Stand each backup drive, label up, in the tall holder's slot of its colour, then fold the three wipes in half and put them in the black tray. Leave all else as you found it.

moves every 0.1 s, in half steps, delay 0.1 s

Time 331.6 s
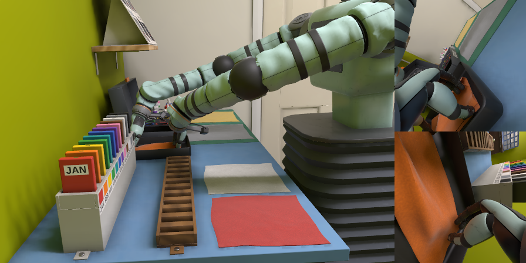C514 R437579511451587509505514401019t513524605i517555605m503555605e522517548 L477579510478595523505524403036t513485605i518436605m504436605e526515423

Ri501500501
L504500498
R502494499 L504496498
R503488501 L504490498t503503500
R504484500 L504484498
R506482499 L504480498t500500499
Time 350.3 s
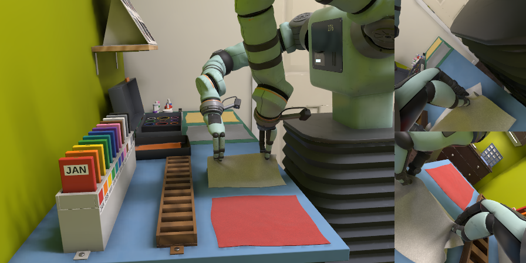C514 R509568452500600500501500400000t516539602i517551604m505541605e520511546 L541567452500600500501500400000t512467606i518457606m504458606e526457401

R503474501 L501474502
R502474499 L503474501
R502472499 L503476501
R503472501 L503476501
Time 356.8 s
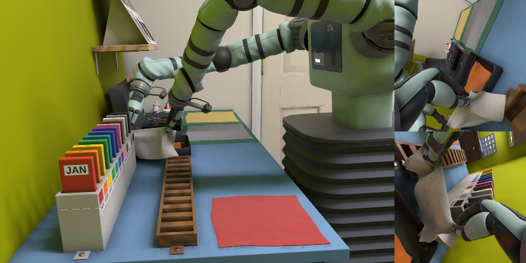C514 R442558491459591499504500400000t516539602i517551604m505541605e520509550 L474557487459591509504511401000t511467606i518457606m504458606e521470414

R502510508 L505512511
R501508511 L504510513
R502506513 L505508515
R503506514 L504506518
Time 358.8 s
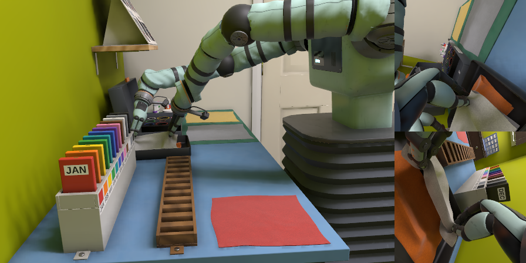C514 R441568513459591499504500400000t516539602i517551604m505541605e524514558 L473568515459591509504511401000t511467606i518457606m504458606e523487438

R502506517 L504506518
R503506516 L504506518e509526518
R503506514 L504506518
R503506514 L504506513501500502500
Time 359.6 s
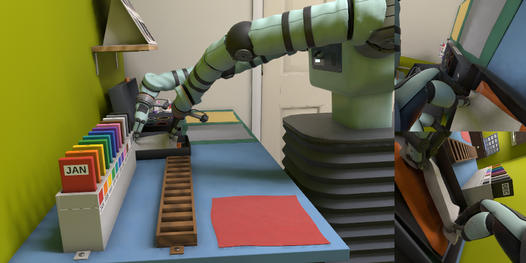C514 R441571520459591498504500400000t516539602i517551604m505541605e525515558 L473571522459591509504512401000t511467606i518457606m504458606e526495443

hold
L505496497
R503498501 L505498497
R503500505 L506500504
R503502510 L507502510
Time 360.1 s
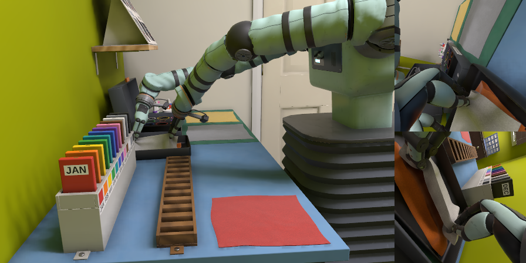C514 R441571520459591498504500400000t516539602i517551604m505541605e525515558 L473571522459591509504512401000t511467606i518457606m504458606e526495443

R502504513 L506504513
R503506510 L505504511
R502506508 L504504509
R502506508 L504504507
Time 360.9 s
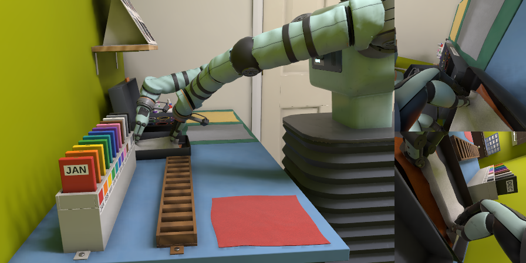C514 R440575524459591498504500400000t516539602i517551604m505541605e525517557 L473575526459591509504512401000t511467606i518457606m504458606e530504447

R504506498 L504504498
R504504498 L504504498
hold
hold
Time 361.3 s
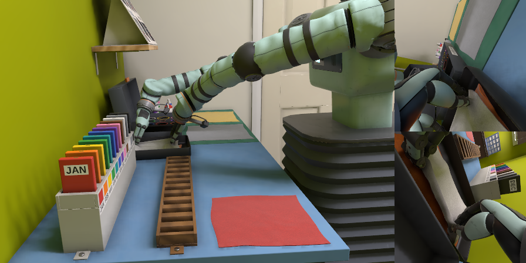C514 R440577525459591498504500400000t516539602i517551604m505541605e525517556 L473577527459591509504512401000t511467606i518457606m504458606e531507448

hold
hold
R504496498500500500500t499511495i500495499m499496498 Lt504477491i499514494m500507496
Rt498501499i500499500m499503499 Lt502489496i500504498m500499498
Rt497489501i500502501m499511500 Lt502503498i501493499m499490499
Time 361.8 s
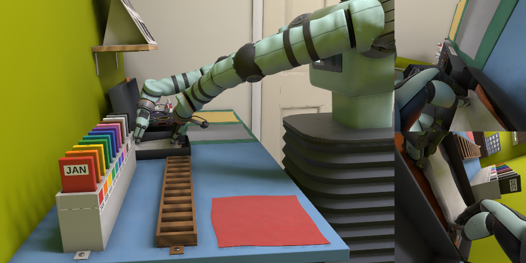C514 R440577525459591498504500400000t516539602i518551604m504541605e525517555 L473577527459591509504512401000t511467606i516457606m504458606e531508448

Rt497485502i500504501m500513501 Lt502509499i502487501m500488500
Rt497483502i500504501m500513501 Lt502511499i501488499m500489499
Rt498491501i500503501m500506501 Lt501508500i500492500m500495500
Rm500502500 Lt500503500i500498499
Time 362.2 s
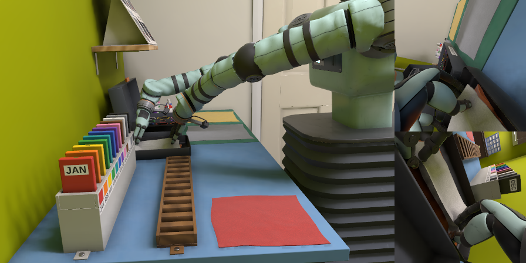C514 R440577525459591498504500400016t513526604i518554605m504554605e524517555 L473577527459591509504512401017t513475604i518445606m504446605e531508448

Li500501500
Rt500499501 Li500501500
Rt500498501
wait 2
R504498498
hold
Rt501498500 L505496496
Ri500499500 L506494495
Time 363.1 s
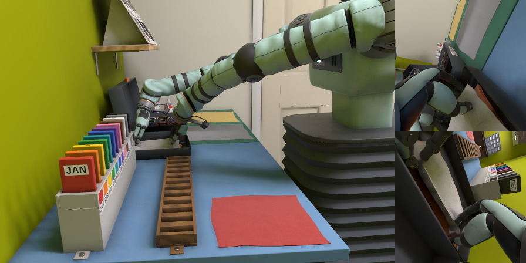C514 R440577525459591498504500400018t512525604i518555605m504555605e524517555 L473577527458591509504512401019t513476604i518445605m503445605e531508448

hold
Rt501497501
hold
hold
R504492500 L505492496e498508492
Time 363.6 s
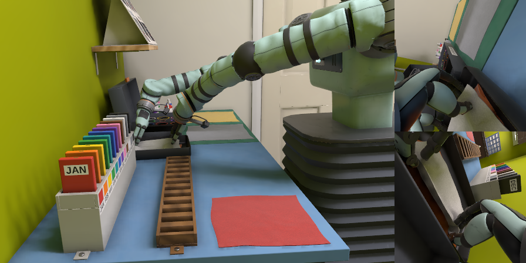C514 R440577524459591499504500400018t512524605i518554605m504555605e524517555 L474577526458590509504512401019t513476604i518445605m503445605e530507447

R504488500 L505488496e496504491
R504484498t501498500 L503484496
R505480497 L505480496
R505476497t500501499 L506478495
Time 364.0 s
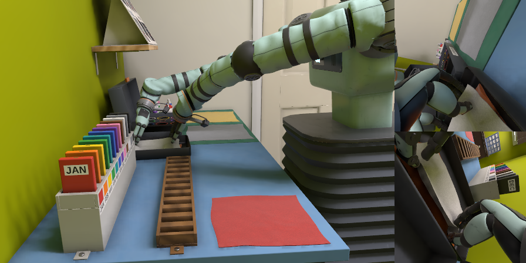C514 R440576525459591499504500400020t513522605i518554605m504555605e525517556 L473576526459591509504512401019t513476604i518445605m503445605e530506446

R504476498 L506476495
R505476496t499502500 L506474495e492490488
R506476495 L506474495e491492487
R507476496 L507478492
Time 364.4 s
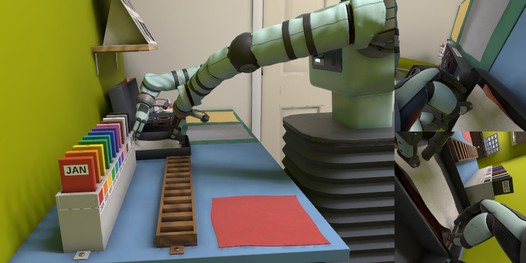C514 R440572524459591498504500400019t513523604i518554605m504555605e525515559 L474571526458590509504512401019t513476604i518445605m503445605e528501444

R508478494499500498500 L508480489499500498500
R511480490 L510478488498500496500
R513482489501500497500 L511480486e491490482
R510486493 L511488490e494500487
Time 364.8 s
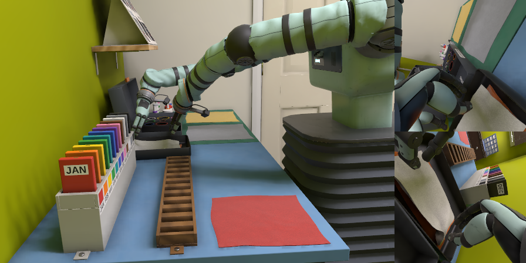C514 R442568523460592498504500400018t513524605i518554605m504555605e526514562 L474567524460591508505511401019t513476604i518445605m503445605e526496442

L508494494499500498500e498506496
hold
hold
hold
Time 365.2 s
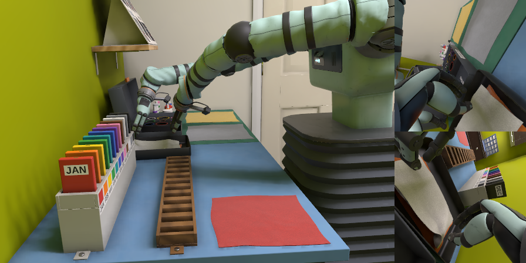C514 R442566523461592499504500400018t512524605i518554605m504555605e526513563 L475566523461592508505510401019t513476604i518445605m503445605e525496440

hold
R513492491499500498500t500495500i500506500m500505500 L513492489t500506500i500494500m500494500
R523490484500500496500t500489500i500511500m500510500e504492513 L520488481499500498500t500512500i500488500m500488500
R528490480t500484500i500516500m500515500 L524488477497500495500t500516500i500484500m500484500
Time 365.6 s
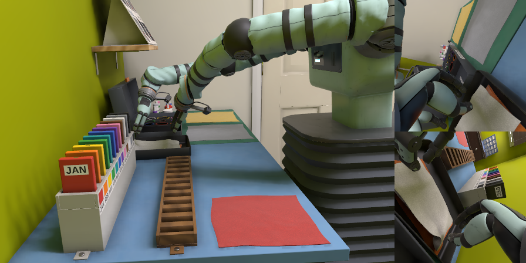C514 R444566522462592498504500400023t512522605i518557605m504557605e526513564 L476566522461592508504510401024t513479604i518443605m503442605e524494439

R531490476500500496500i500513500m500512500 L529490473497502495500
R532492471499500494500 L532492466497502495500e492468475
R534496465499500494500m500503500 L534496461498500492500e490478467
R536496456501500493500 L540498454498500492500e487496446
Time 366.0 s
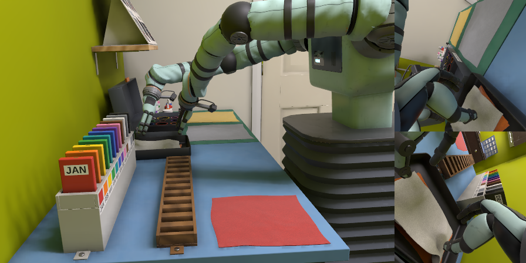C514 R450565516465594499504500400050t512508605i518571605m504571605e528512568 L481565516464593506504508400051t513492604i518429605m503429605e523485436

R540496449501500493500 L543496448498500492500e486506431
R543496441500500491500 L546496440498502492500
R543496437500500491500 L548498434498502492500
R544496431500500491500 L551498431497502490500
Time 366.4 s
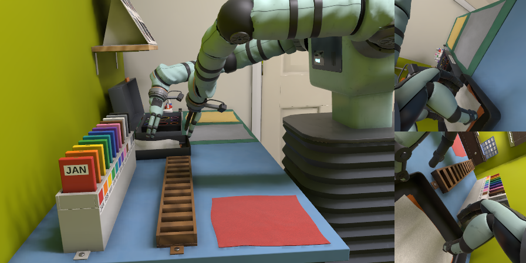C514 R459565505471596499503500400052t512507605i518572605m504571605e528511569 L490565505470595505504507400052t513493604i518428605m503428605e520485421

R547496428500500491500 L553498427497502490500
R549496423500500491500 L553498423497502490500
R548496421500500491500 L554500420497502488500
R548496416500500491500 L553500418497502488500
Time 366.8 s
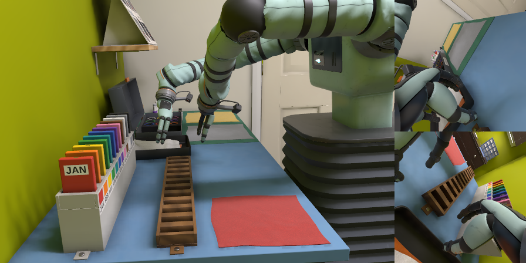C514 R469565489477597500503500400052t512507605i518572605m504571605e526511565 L501564489476597504503505400052t513493604i518428605m503428605e520485404

R550498415500502491500 L554500415497502488500
R550496415500502491500 L554500415497502488500
R550496415500500491500e482496449 L555500417497502490500
R549496418498500492500e483496446 L555500417497500490500
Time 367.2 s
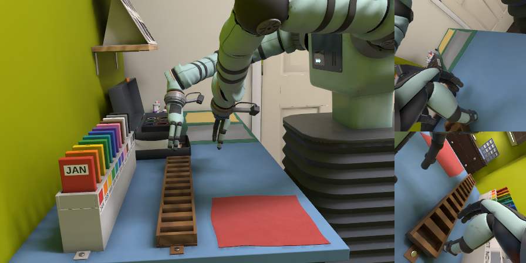C514 R479565470484599500502501400052t512507605i518572605m504571605e522511556 L512565470483599503502503400052t513493604i518428605m503428605e525482387

R547498419498500492500 L553500418497500488500
R548498421500502491500 L553500421497502490500
R545498424500502491500 L552498424497502490500
R545498429499500494500 L552500428497502490500
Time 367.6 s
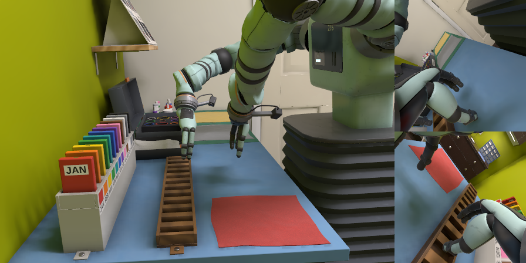C514 R490565452491600500501501400052t512507605i518572605m504571605e519510543 L523565452490599502502502400052t513493604i518428605m503428605e533478372

R543496432499500494500 L547500432496502493500
R541498438499500494500 L544500436496500493500
R539498443500500496500 L541500442498500492500
R536498451498500496500 L538500450
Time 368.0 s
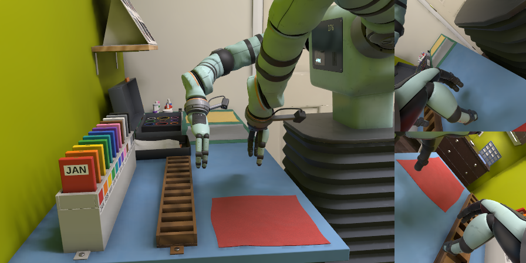C514 R499565437496600501501501400052t512507605i518572605m504571605e518511531 L533565437495600501501501400052t513493604i518428605m503428605e542471363

R535498458498500496500 L536502456497500495500
R530502465 L533504462
R527506469499500498500 L528508466498502496500
R527510473498500496500 L526512472498502496500
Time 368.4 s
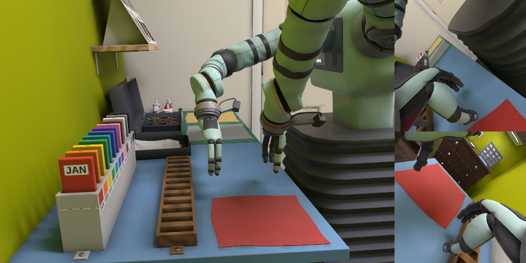C514 R506566427498600500501500400052t512507605i518572605m504571605e519511522 L540566427498600501501501400052t513493604i518428605m503428605e547465360

R523510478 L522512476
R514506488 L515508486
hold
hold
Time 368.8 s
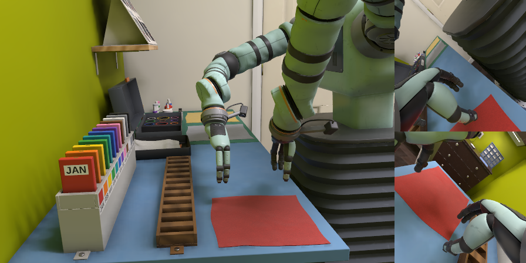C514 R509569423500600500501500400052t512507605i518572605m504571605e520513517 L544568422499600500501500400052t513493604i518428605m503428605e548464359

hold
R501496502
L502498504
L501500506
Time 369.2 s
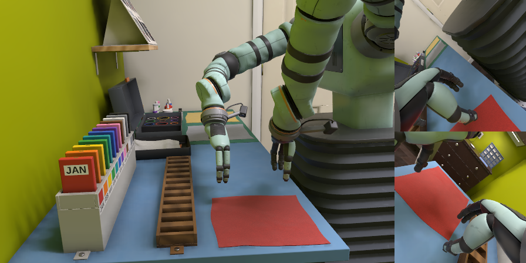C514 R509569423500600500501500400052t512507605i518572605m504571605e520513517 L544568422499600500501500400052t513493604i518428605m503428605e548464359

hold
hold
hold
L502498504 B500505500
B500518500
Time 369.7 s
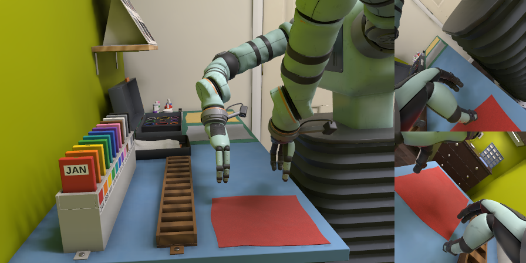C514 R509569423500600500501500400052t512507605i518572605m504571605e520513517 L543569423499600500501500400052t513493604i518428605m503428605e548465359

B500533500
B499544500
B499546500
B500540500
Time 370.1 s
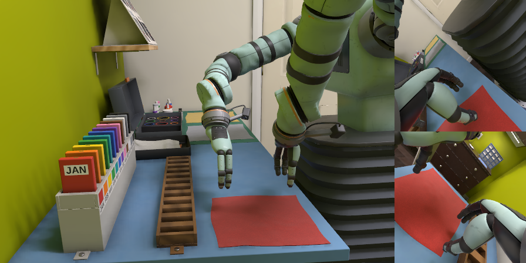C514 R510568411500600499501499400052t512507605i518572605m504571605e521513504 L544569411499600499500499400052t513493604i518428605m503428605e549465346

B500528500
hold
L502494521497500499500
hold
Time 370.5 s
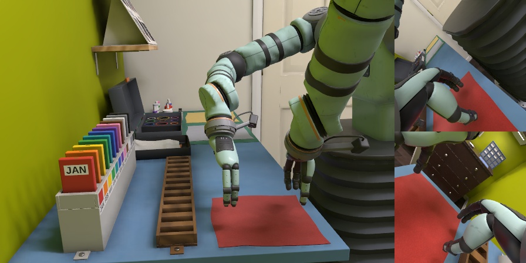C514 R511569396500600501501501400052t512507605i518572605m504571605e522513493 L545569396499600501501501400052t513493604i518428605m503428605e549465334

hold
hold
L504500489
hold
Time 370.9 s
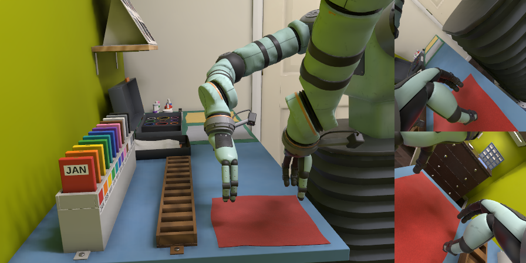C514 R511568399500600500501500400052t512507605i518572605m504571605e522513492 L545569399500600500501500400052t513493604i518428605m503428605e549465334

hold
hold
hold
R503508501 L503510501
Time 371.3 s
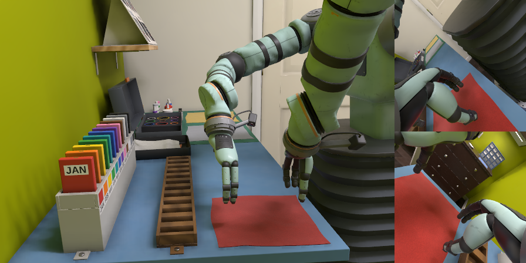C514 R511569398500600500501500400052t512507605i518572605m504571605e522513493 L545569398500600500501500400052t513493604i518428605m503428605e549465334

R502520499 L501522497
R502526499 L501526497
R503524501 L501522502
R502520504 L502520504
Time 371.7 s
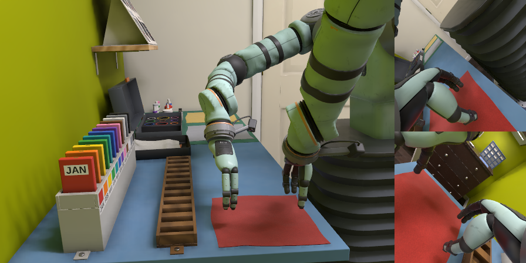C514 R511573398500600500501500400052t512507605i518572605m504571605e523516492 L545573398500600500501500400052t513493604i518428605m503428605e549470333

R503518505 L504518503
R502516504 L503518501
R503516501 L503516501
R503514501 L503514501
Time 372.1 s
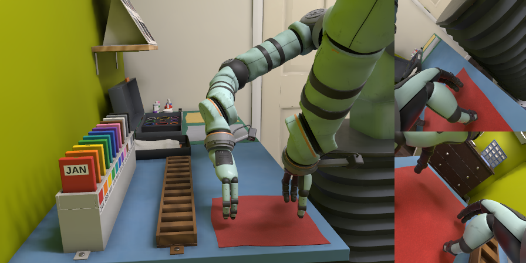C514 R511578398500600500501500400052t512507605i518572605m504571605e524518491 L545578398500600500501500400052t513493604i518428605m503428605e549475332

R501512502 L502512504
R501508502 L502508504
R504504503 L501506502
R504500503
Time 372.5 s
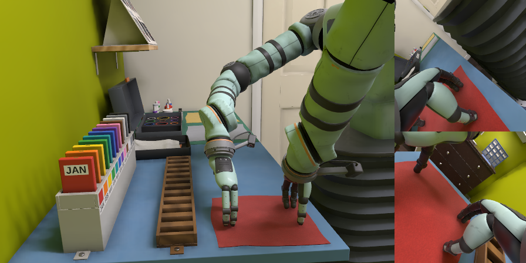C514 R510581398500600500501500400052t512507605i518572605m504571605e525520490 L545581398500600500501500400052t513493604i518428605m503428605e549479331

L503502501
R501500502
hold
Rt501499499
hold
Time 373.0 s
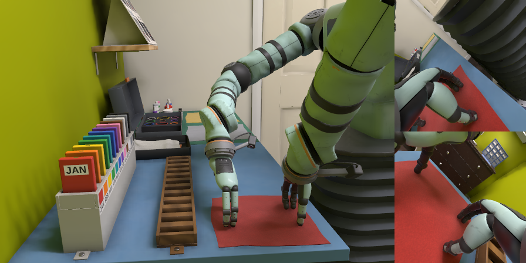C514 R511581398500600500501500400052t512507604i518572605m503571605e525521490 L545581398500600500501500400052t512493604i518429605m503429605e549480331

Rt501502500i500497500m500497501 Lt500496500i500503500m500503500
Rt500506500i500495500m500495500 Lt500494500i500505500m500505500
hold
Rt500505500i500495500m500495500 Li500505500
Rt500504500i500495500m500495500 Lt500495500i500505500m500505500
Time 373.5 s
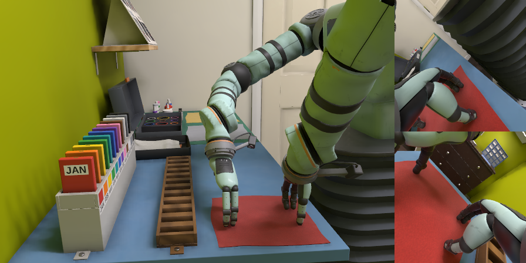C514 R511581398500600499501499400045t513511604i518568605m503569605e526521490 L545581398500600500501500400048t512491604i518430605m503430605e549480331

Rt500504500m500495500 Li500505500
Rt500504500i500495500m500495500 Lt500495500m500505500
Rt500504500i500495500m500495500 Li500505500m500505500
Rt500504500i500495500m500495500 Lm500505500
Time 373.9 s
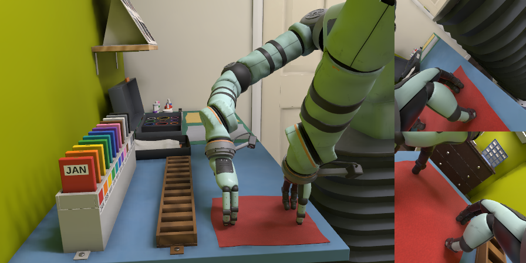C514 R511581398500600499501499400038t513514604i518564606m503566605e526521490 L545581398500600500501500400044t512489604i518432605m503433605e549480331

Rt500504500i500494500m500495500 Lt501495500i500505500m500505500
Rt500504500i500494500m500495500 Lt501500500i500501500m500505500
Rt500504500i500493500m500494500 Lm500505500
Rt500504500i500498499m500494500 Lm500505500
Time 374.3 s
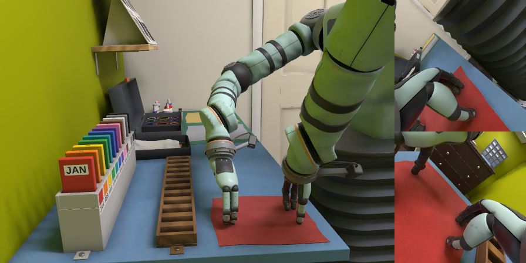C514 R511581398500600499501499400031t513518604i518562606m503561605e526521490 L545581398500600500501500400041t512489605i518432605m503437605e549480331

Rt500504500i500498499m500494500 Lt500499500m500501500
Rt500504500m500494500 Lt501491499i500505499m500503499
Rt500504500m500494500 Lt501483498i500510499m500506499
Rt500505500m500499499 Lt502478496i499514498m500508498
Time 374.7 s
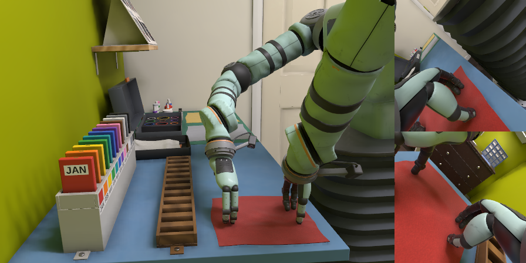C514 R511581398500600499501499400024t513522605i518560605m503557606e526521490 L545581398500600500500500400039t512487604i518434605m503438605e549480331

Lt502479495i499513498m500508498
Rt499504500 Lt501485496i500513498m500508499
Rt499505500 Lt500491497i500511497m500507499
Lt500494499i500509498m500506499
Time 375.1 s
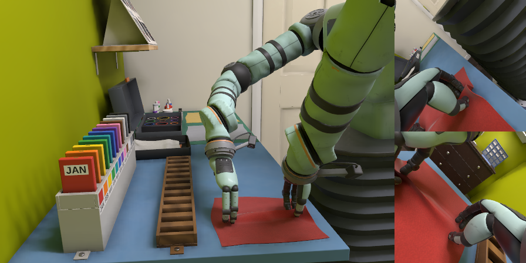C514 R511581398500600500501500400019t513526605i518560605m503556605e525521490 L545582398500600500501500400006t514465600i517446604m503448603e549480331

Rt499505500 Lt500495499i500506499m500505499
Rt499506499 Lt501495499i500505499m500505499
Rt500509497i500495499m500498499 Lt501494498i500506499m501506499
Rt501517494i500490498m500495499 Lt501493498i500507498
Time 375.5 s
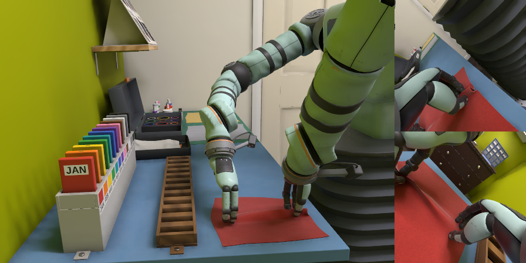C514 R511581398500600500501500400018t513527605i517560605m503556605e525520490 L545582398500600500501500400000t514464601i518451603m503451603e549480331

Rt502522491i500486497m500493498 Lt501492497m500506499
Rt501516493 L503500501t501491497i499507498m500506499
Rm500496499 Li499508498
Rt501509496 Lt501491496i499508497m500506498
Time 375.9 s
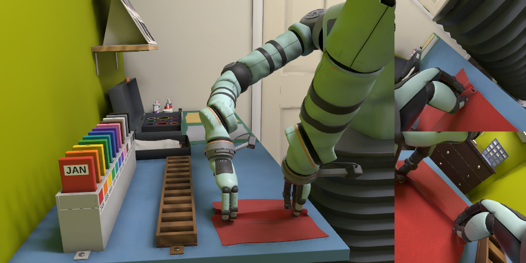C514 R511582398500600500501500400000t514541601i518552604m503550603e526521490 L545582398500600500501500400000t513464601i517452604m503453604e549480331

Ri499492498 Lt502489496i500509497m500507498
Rt501510496i499492497m500497499
Ri499491497
Ri500491497 Lt502488495i500510496m501507497
R501496502t501510495m501496499 L500500500
R503494501 L500498500
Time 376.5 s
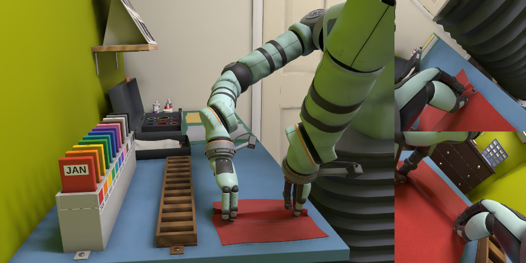C514 R511581398500600500501500400000t514541601i517553604m503550604e526521490 L545581398500600500501500400000t514464602i518453604m503454605e549480331

R503494501
R504492503i499490497 L503494501
R504490503 L503492501
R504490503 L501490502t501488495
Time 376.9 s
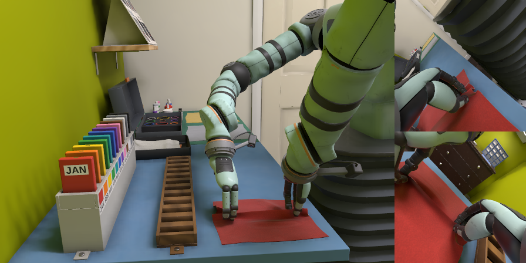C514 R511581398500600500501500400000t514541601i517552604m504549604e525520491 L545581398500600500501500400000t514464602i519453604m504456604e549479331

R504488503t501511495 L500488504
R503486501 L502488504
R503486501 L501486502i498510496m500506498
R505484502 L501484502
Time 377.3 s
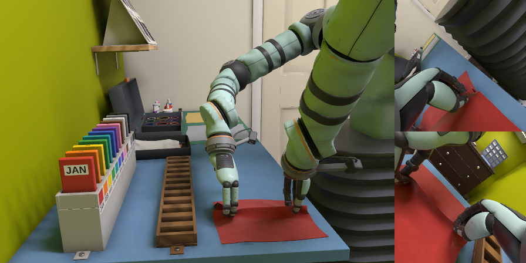C514 R511579398500600500501500400000t514541601i517552605m504549604e525519491 L544579398500600500501500400000t514464602i519453604m504456604e549477332

R505482502m500496499 L502484504
R504480503 L502482504t501487495
R504480503i500489496 L501480502i500511496m500505497
R504478503 L501478502
